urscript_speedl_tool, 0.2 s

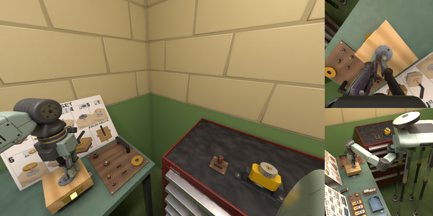R -340 379 269, 0 100 0, -100 0 -8, 8. Base. Camera 475, 0 42 91, 100 0 0

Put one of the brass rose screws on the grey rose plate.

speedl(in_tool([-0.003, 0.001, 0.006, 0.00, 0.00, 0.00]), a=5)
rq_move(255)
set_base([0.000, 0.000, 0.00])
